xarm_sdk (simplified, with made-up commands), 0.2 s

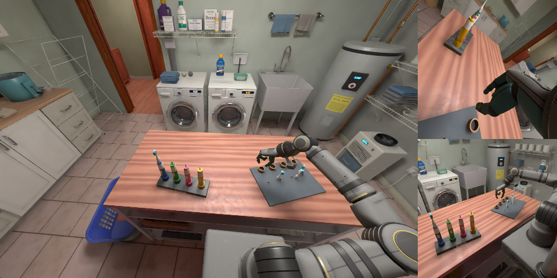R 460 -63 168, 0 0 -100, 50 86 0, 13, tips 12 21 104, 13 57 105, 6 36 62. Base. Camera 22 165 724, 73 6 -68, 9 -100 0
arm.set_servo_cartesian([460.2, -62.8, 168.1, -180.0, -0.3, 149.7])
arm.set_gripper_position(137)
arm.move_thumb(12.4, 21.4, 104.2)
arm.move_index(13.1, 57.4, 105.3)
arm.move_middle(5.6, 36.5, 62.3)
base.move(0.0, 0.0, 0.0)

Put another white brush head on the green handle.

arm.set_servo_cartesian([468.7, -140.6, 139.9, -179.8, -0.1, 157.5])
arm.set_gripper_position(138)
arm.move_thumb(12.6, 21.3, 104.2)
arm.move_index(13.1, 57.5, 105.3)
arm.move_middle(5.5, 36.3, 61.5)
